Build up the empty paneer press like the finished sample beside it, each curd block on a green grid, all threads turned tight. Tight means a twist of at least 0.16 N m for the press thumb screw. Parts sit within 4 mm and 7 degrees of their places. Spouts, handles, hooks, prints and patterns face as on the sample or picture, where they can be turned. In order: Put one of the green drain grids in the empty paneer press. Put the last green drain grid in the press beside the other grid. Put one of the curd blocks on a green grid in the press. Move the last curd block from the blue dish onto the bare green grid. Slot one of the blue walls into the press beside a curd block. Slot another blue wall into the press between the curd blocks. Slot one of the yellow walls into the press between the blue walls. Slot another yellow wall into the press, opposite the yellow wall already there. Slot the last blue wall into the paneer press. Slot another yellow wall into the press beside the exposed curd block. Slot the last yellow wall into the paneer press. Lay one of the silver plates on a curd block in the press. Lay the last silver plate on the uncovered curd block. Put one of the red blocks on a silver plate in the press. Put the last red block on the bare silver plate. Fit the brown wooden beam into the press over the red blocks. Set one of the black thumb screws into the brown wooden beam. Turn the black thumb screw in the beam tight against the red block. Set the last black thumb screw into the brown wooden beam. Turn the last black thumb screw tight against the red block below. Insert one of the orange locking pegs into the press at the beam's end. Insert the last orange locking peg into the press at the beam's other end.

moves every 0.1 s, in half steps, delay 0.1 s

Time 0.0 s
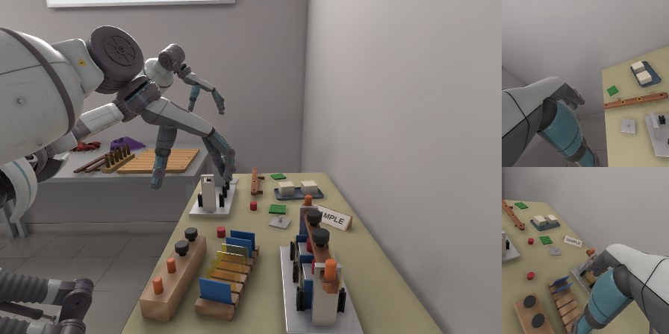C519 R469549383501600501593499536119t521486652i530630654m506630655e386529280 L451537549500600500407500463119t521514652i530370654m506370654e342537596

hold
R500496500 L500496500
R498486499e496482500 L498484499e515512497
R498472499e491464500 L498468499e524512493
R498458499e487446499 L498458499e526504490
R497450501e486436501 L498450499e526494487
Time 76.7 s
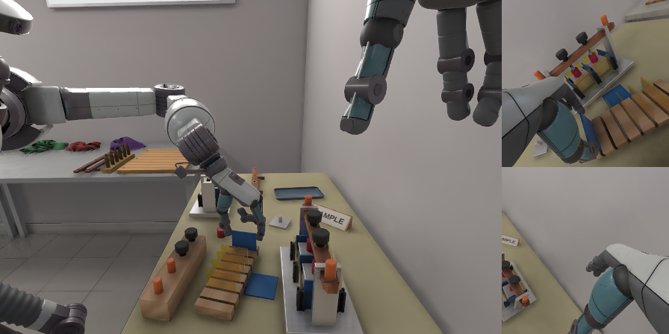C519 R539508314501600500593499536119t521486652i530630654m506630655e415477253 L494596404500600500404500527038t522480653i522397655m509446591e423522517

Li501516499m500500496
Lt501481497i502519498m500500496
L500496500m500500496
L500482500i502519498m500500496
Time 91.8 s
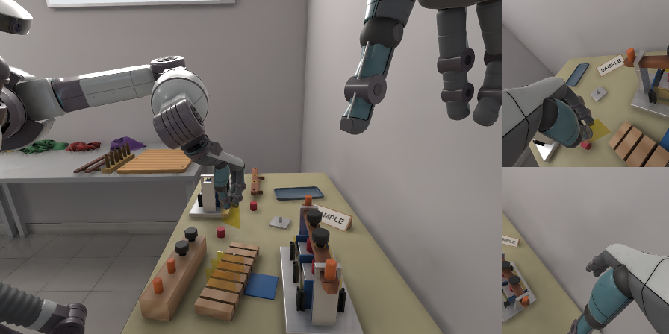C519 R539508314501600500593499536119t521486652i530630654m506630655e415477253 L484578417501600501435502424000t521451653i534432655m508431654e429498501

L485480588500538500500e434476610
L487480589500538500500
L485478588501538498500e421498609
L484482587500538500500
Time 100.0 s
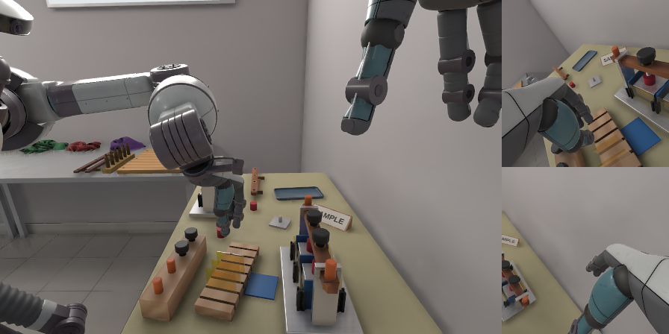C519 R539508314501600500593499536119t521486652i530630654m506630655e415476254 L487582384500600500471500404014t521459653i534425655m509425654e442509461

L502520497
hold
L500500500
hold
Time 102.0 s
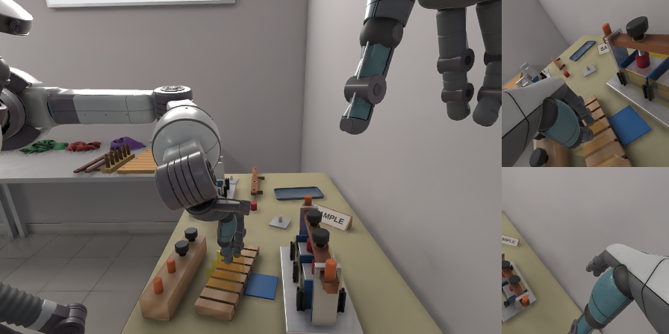C519 R539508314501600500593499536119t521486652i530630654m506630655e415476254 L487596383500600501472501404000t522453653i534432655m509432654e442522460

L500494500t502481494
L500480500
L500464500i498510496
L499452502
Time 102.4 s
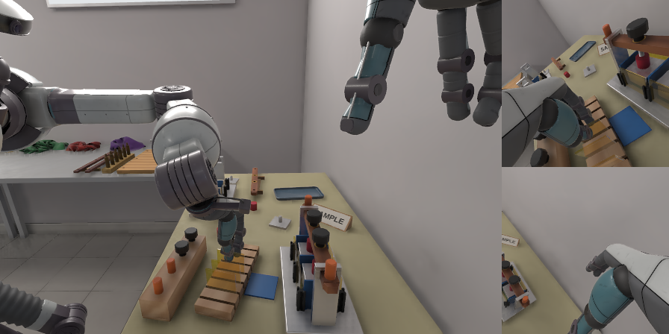C519 R539508314501600500593499536119t521486652i530630654m506630655e415476254 L487594383500600501473501404000t521451653i534432655m509431654e442520460

L493446517500506500500e497462526
L487440541500516500500e493450553
L478440568500526500500e485444588
L471446589500534500500e475440614
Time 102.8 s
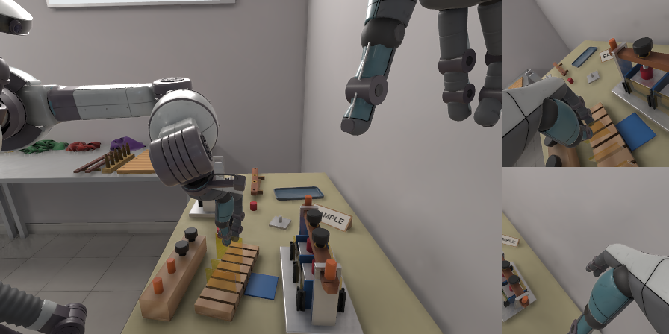C519 R539508313501600500593499536119t521486652i530630654m506630655e415476253 L486584386501600501468501405000t521451653i534433655m509431654e442514465

L470454600502540501500e462408621
L468456603502540501500e447376615
L467454601502540501500e438386612
L465454600502540501500e431428624
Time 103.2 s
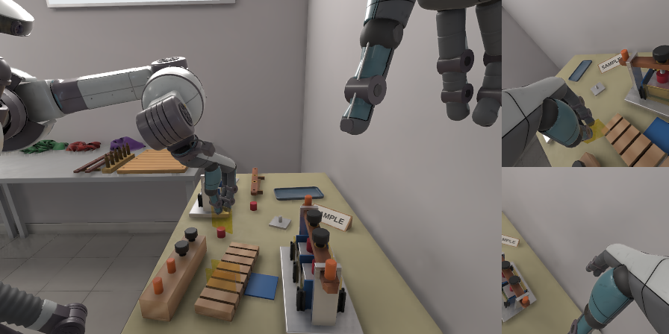C519 R539508314501600500593499537119t521486652i530630654m506630655e415476254 L479573407502600501442502419000t521451653i534433655m509431654e431491494

L465458600502540501500e425460630
L469454602500538500500e415468631
L468456603500538500500e404474632
L467456601500540500500e394486629
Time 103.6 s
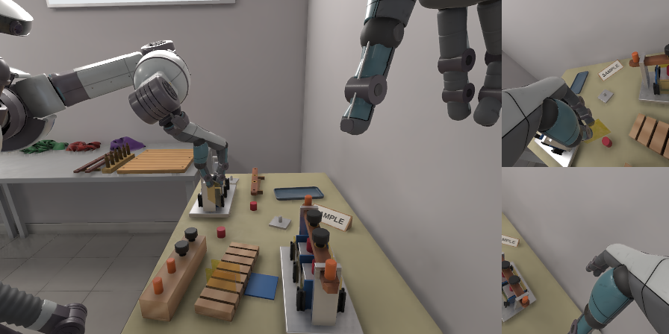C519 R539508314501600500593499537119t521486652i530630654m506630655e415477253 L473565424502600502424503435000t521451653i534433655m509431654e419485513

L465454600500540500500e384506630
L467454601500540500500
L468456603500540500500
L469458602500540500500e358516604
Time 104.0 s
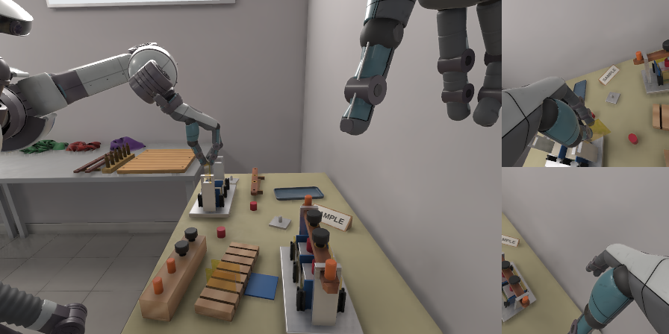C519 R539508314501600500593499536119t521486652i530630654m506630655e415477253 L466556445503600501409504459000t521451653i534433655m509431654e396485539

L467462601500540500500e353520592
L467470601500540500500e352532580
L467500596500538500500e361548569
L473540586500532500500e383558554
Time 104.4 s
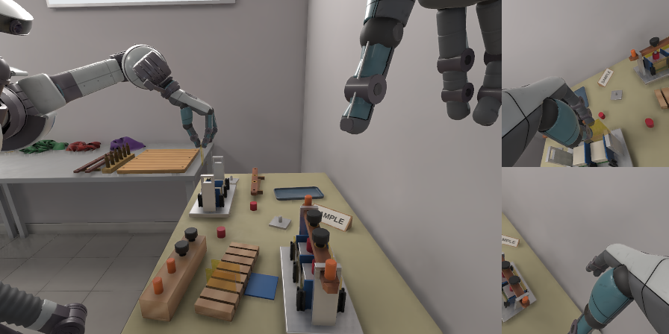C519 R539508314501600500593499536119t521486652i530630654m506630655e415477253 L458548467504600501401504490000t521451653i534433655m509431654e360492561

L480578564500524500500e418560537
L491602536500514500500e457560524
L497606514e490550510
L499600502
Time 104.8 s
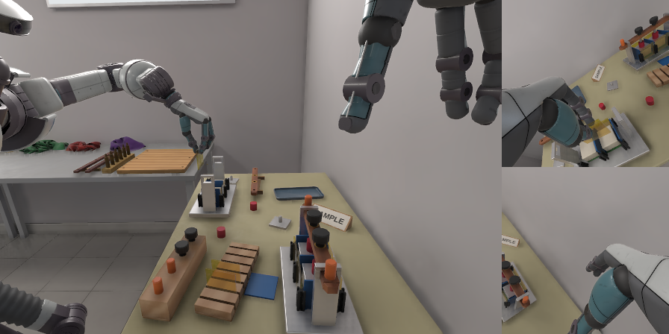C519 R539507314501600500593499537119t521486652i530630654m506630655e415476253 L455561478505600500400505504000t521451653i534433655m509431654e349501566

L500580500500500500500
L500556500
L500532500
hold
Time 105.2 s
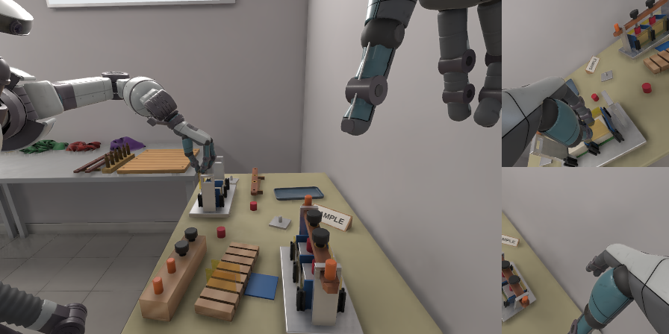C519 R539508314501600500593499536119t521486652i530630654m506630655e415476254 L455579479504600500400504505000t521451653i534433655m509431654e350510567

hold
hold
L500500500
hold
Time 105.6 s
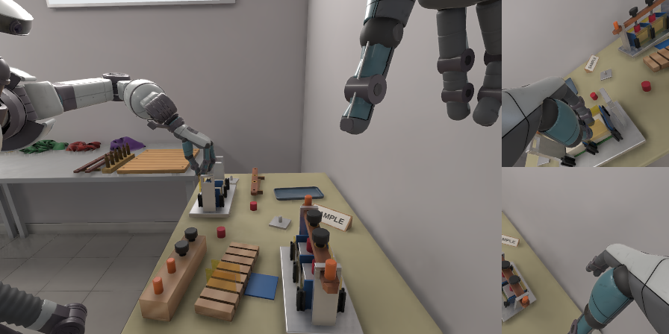C519 R539508314501600500593499536119t521486652i530630654m506630655e415476254 L455580479504600500400504505000t521451653i534433655m509431654e350510567

L499504502498494499500
L499508502498490499500
L499512502
L500512500
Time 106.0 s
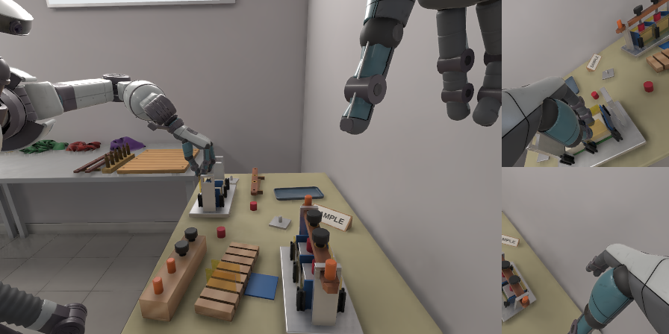C519 R539508314501600500593499536119t521486652i530630654m506630655e415476254 L454581479505600500400505500000t521451653i534433655m509431654e350511567

L500512500
L500512500e503498499
L500512500
L500512500
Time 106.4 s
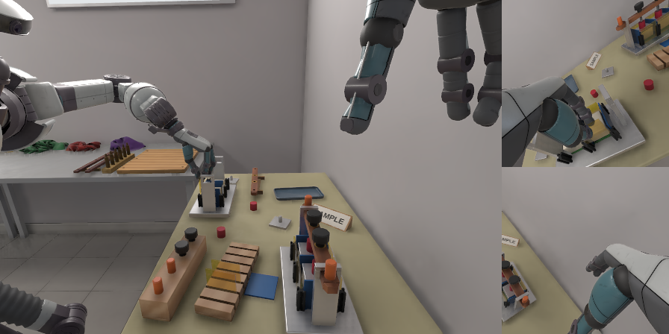C519 R539508314501600500593499536119t521486652i530630654m506630655e415476254 L454583479505600500400505500000t521451653i534433655m509431654e351512567

L500514500
L500512500
L500512500
L500512500
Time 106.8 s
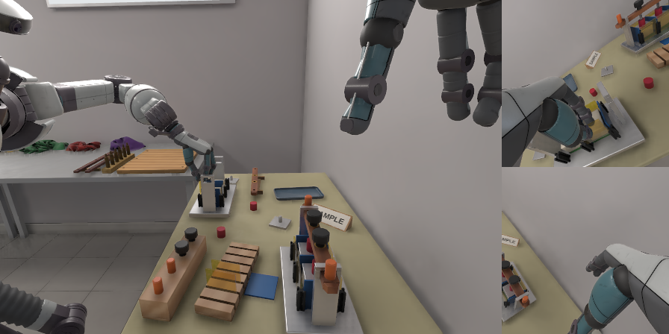C519 R539508314501600500593499536119t521486652i530630654m506630655e415476253 L454586479505600500400505500000t521451653i534433655m509431654e351513567

L500512500
L500512500
L500514500
L500512500
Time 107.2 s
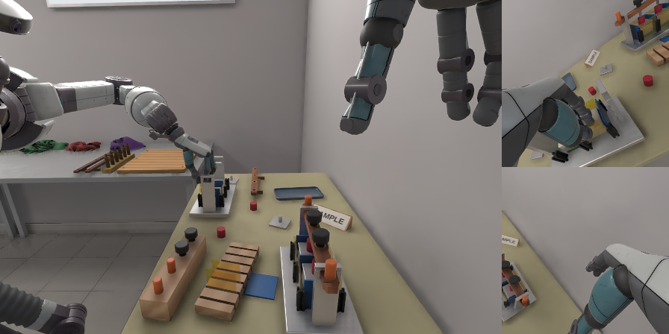C519 R539508314501600500593499536119t521486652i530630654m506630655e415476253 L454588479505600500400505500000t521451653i534433655m509431654e352514567

L500512500
L500512500
L500512500
L500512500
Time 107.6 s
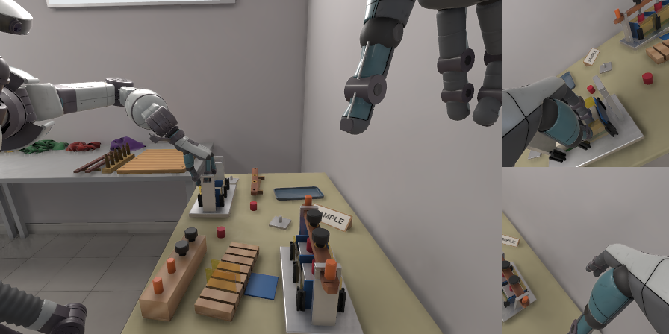C519 R539508314501600500593499536119t521486652i530630654m506630655e415476253 L454591479505600500400505500000t521451653i534433655m509431654e352516567

L500512500
L500512500t502487495i498508497m500506497
L500508500t501496499i499503499m500502499
L500506500t500501500i500499500m500499500
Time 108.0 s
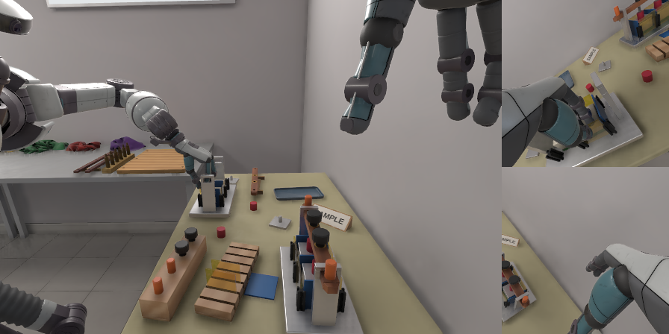C519 R539508314501600500593499536119t521486652i530630654m506630655e415476253 L454593479505600500400505500000t521452653i534433655m509431654e352517567

hold
Li500499500m500499500
Lt500501500i500499500m500499500
Lt500503500i500497500m500497500
Lt500507500i500492500m500493500
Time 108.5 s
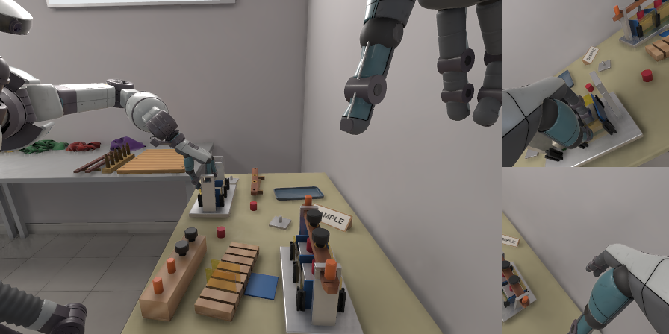C519 R539508314501600500593499536119t521486652i530630654m506630655e415476253 L454594479505600500400505500004t521454654i534430655m509429654e352517567

Li500494500m500494500
Lt500503500m500498500
L500498500
L500492500e504486497
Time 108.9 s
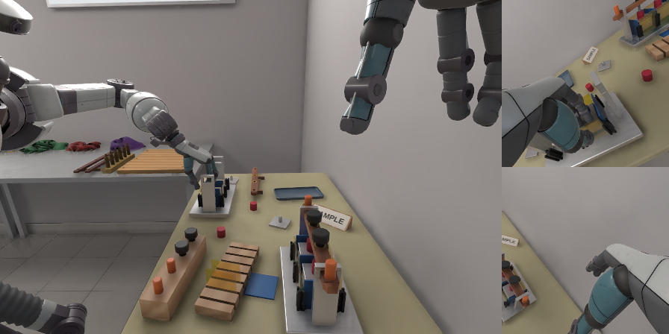C519 R539508314501600500593499536119t521486652i530630654m506630655e415476253 L454594479505600500400505500015t521459654i534425655m509424654e352517567

L500484500i499500500e500484500
L500472500
L498468499
L500470500
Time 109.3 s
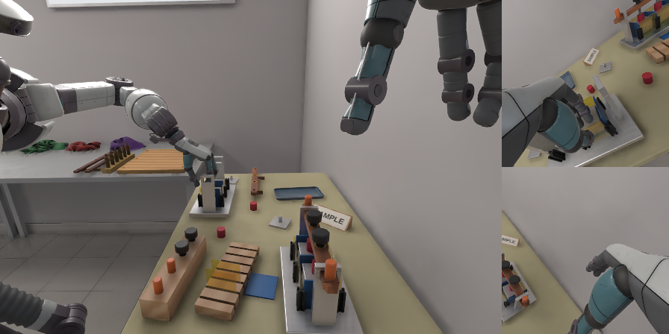C519 R539508314501600500593499536119t521486652i530630654m506630655e415476254 L454589479505600500400505500015t521459654i533424655m509424654e352514567

L500478500
hold
hold
hold
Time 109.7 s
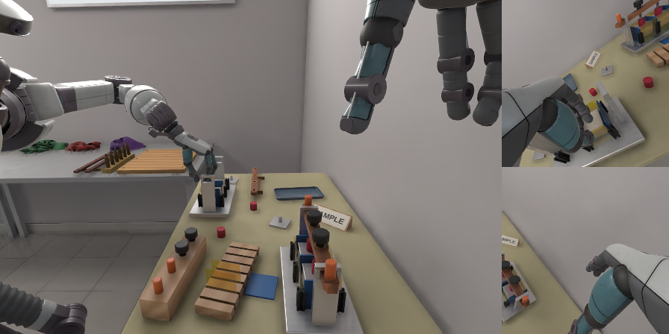C519 R539508314501600500593499536119t521486652i530630654m506630655e415476254 L454586479505600500400505500015t521459654i533424655m509424654e351513567

L500500500
hold
Lt500502500i500498500m500501500
Lt500513502i499484503m499508495
Lt500532503i497467503m498522471
Lt501541500i493458499m498519453
Lt501539496i494464495m500509452
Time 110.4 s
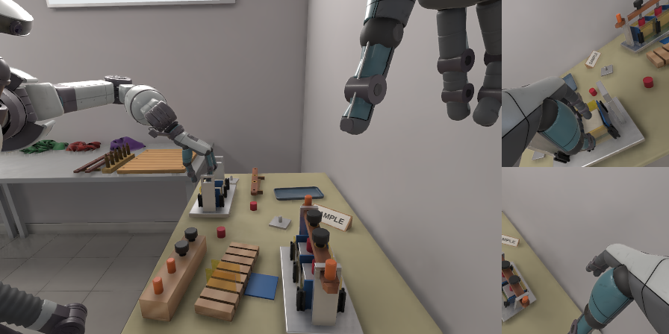C519 R539508314501600500593499536119t521486652i530630654m506630655e415476254 L454586479505600500400505500040t521481657i531400658m507442634e351513567

Lt500526495i493478495m501501472
Li494490497m501501489
Lt500505499m501500495
hold
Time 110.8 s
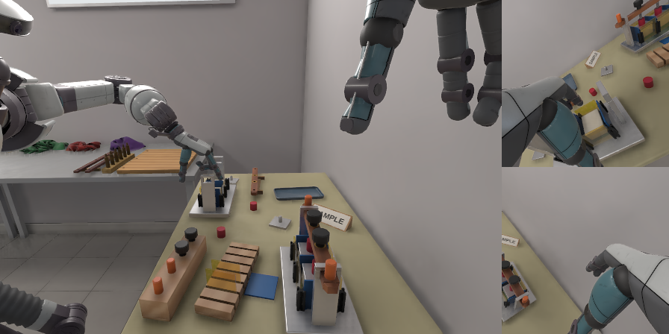C519 R539508314501600500593499536119t521486652i530630654m506630655e415476254 L454586479505600500400505500084t521513652i523370653m508446597e351513567

L500494500t500491501i499504501
L500480500t500488502i500507502
L505466491499496502500t500489501i500509502
L513456473497488501500t500491500i500510501e536472488
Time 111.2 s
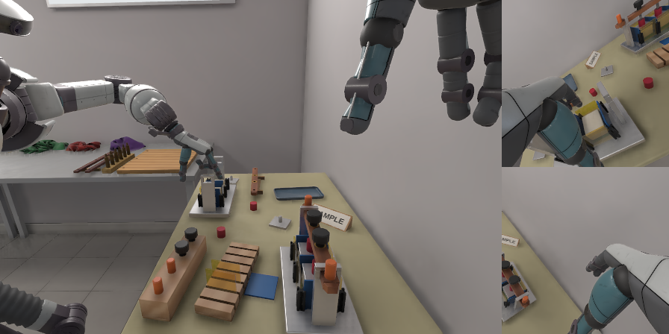C519 R539508314501600500593499536119t521486652i530630654m506630655e415476254 L454584479505600500400505500073t522504653i521375654m509446593e352511567

L526462448496480500500t500491500i500510500e574472475
L537482425493472501500t500496500i500509500e605484463
L546500409493468501500t500497500i500503500e633498446
L547508403491466500500t500499500e636504436
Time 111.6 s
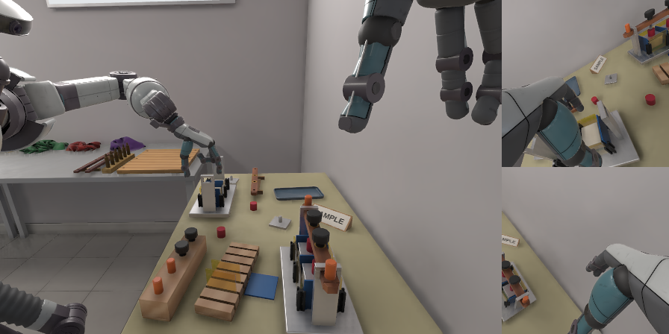C519 R539507314501600500593499536119t521486652i530630654m506630655e415476254 L460578468505600496401504484059t522496653i521388655m509446593e371508560

L546508402491464500500t500495500i500503500m500500498e633508430
L546500404490464497500t500499500i500500499m500500499e624506420
Re503510499 L542510404492464498500t500499500i500501500e624516413
L545506403493464496500t500501500m500500501e618516403
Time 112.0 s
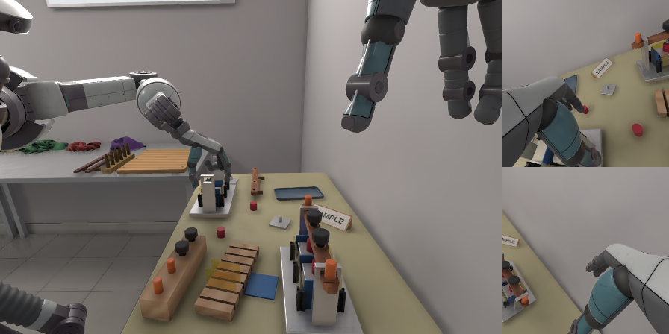C519 R539508314500600500593500536119t521486652i530630654m506630655e415476254 L468579450506599491407503463055t522493653i522390655m509446592e390509549

L546508402493464496500t500501500i500501500e612520397
L547504403492464493500e600516398
L545508403492464493500e593522390
L545506403494464494500e586524387
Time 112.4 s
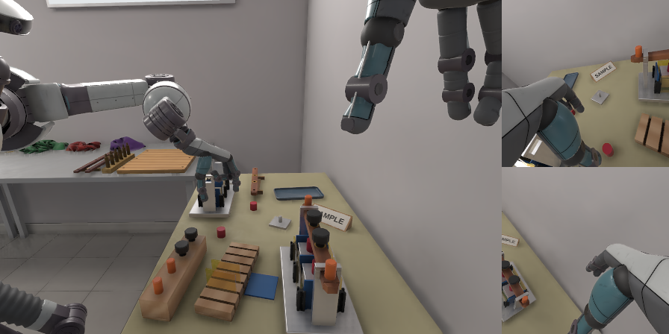C519 R539508314501600500593500536119t521486652i530630654m506630655e415477254 L479581429512598487421502438056t522494653i522390654m509446593e417514524

L546502402494466494500e577522387
L543510403494466494500e569526385
L545506403493464492500e561526378
L546504402493464492500e554526374
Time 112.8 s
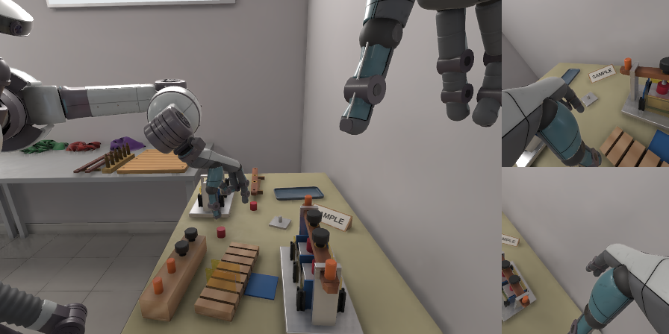C519 R539508314501600500593500536119t521486652i530630654m506630655e415477254 L489581409519597487439501421056t522494653i522390654m509446593e432519501

L543508403494464490500e546528372
L543510403496464491500e539528373
L542518404496466491500e530530372
L541538410496468491500e522542375
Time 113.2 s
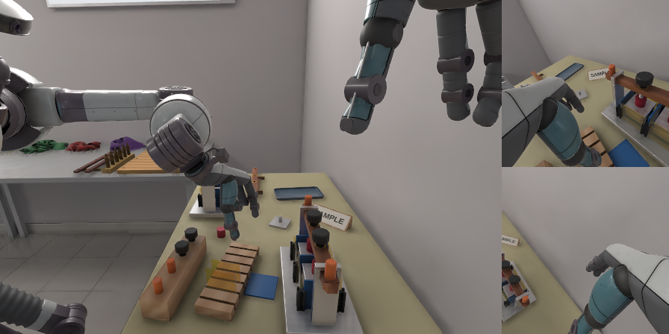C519 R539508314501600500593499536119t521486652i530630654m506630655e415477254 L497583392527596488458501409056t522494653i522390654m509446593e439523481

L533556429498474492500e511544398
L521568454498484495500e504546431
L510562478499492497500e498546467
L504550493499498497500e493554492
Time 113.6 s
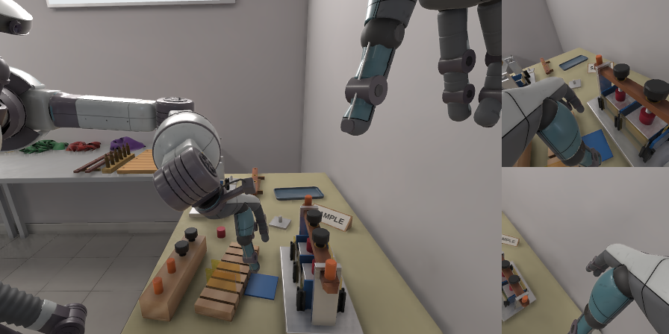C519 R539508313501600500593499536119t521486652i530630654m506630655e415477253 L504594377532594493476500403056t522494653i522390654m509446593e442534459

L502528501e493548501
L501514503
hold
hold
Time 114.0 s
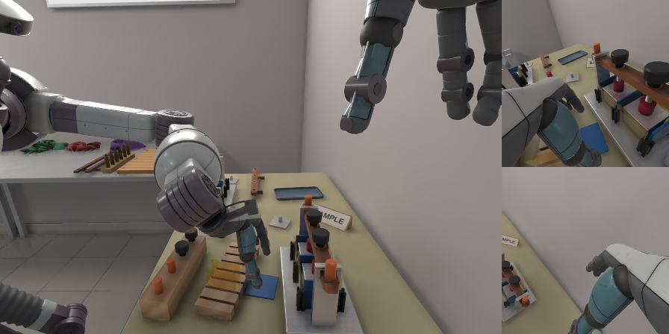C519 R539508314501600500593499536119t521486652i530630654m506630655e415477253 L505599377533594492477500403056t522494653i522390654m509446593e441540459

hold
L500508500
L500518500
L500526500
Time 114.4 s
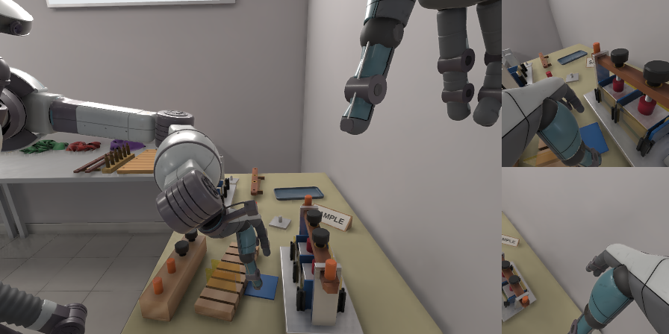C519 R539508314501600500593499536119t521486652i530630654m506630655e415477253 L505600377534594492477500403056t522494653i522390654m509446593e441540459

L500528500e494532499
L500530500e491540500
L500530500e490542497
L500526500e494526499
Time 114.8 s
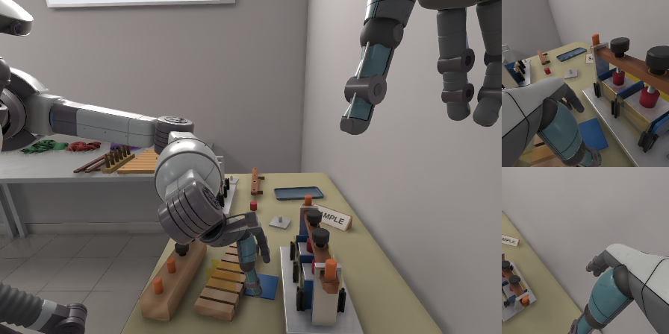C519 R539508314501600500593499536119t521486652i530630654m506630655e415477253 L505606377533594492477500403056t522494653i522390654m509446593e439548458

L500522500
L500512500
L500504500
hold
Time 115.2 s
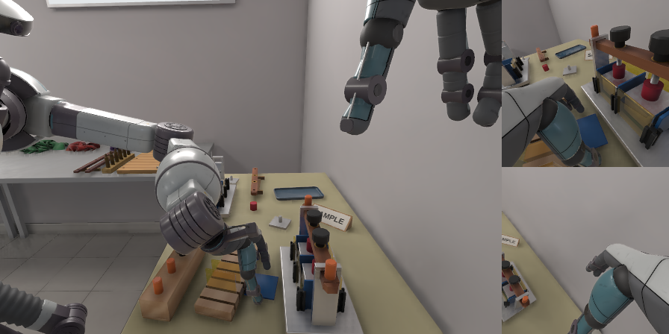C519 R539508314501600500593499536119t521486652i530630654m506630655e415477253 L505610377534594492477501403056t522494653i522390654m509446593e439550458

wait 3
L500504500
hold
L500504500
L500502500
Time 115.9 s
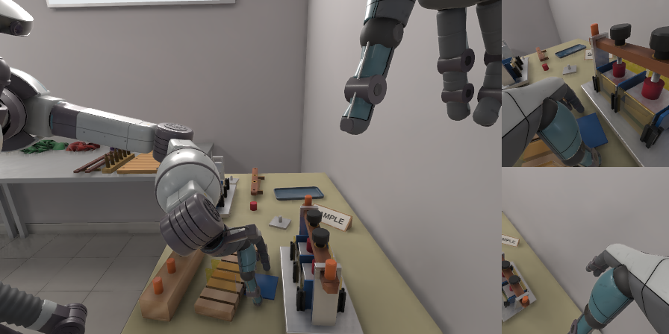C519 R539508314501600500593499536119t521486652i530630654m506630655e415477253 L505610377534594492477500403056t522494653i522390654m509446593e438550458

hold
L500502500
L500504500
hold
L500506500t499501500
L500500500500500500500
L501500498
hold
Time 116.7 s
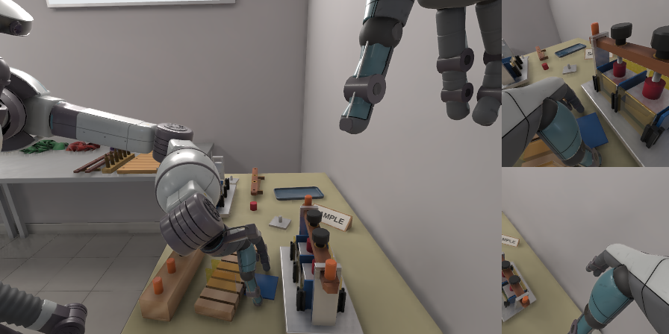C519 R539508314501600500593499536119t521486652i530630654m506630655e415477253 L504610377533594492477500403056t522494653i522390654m509446593e438551458

hold
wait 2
Lt500499500i500503500
Lt500496500i500506500
Li500506500
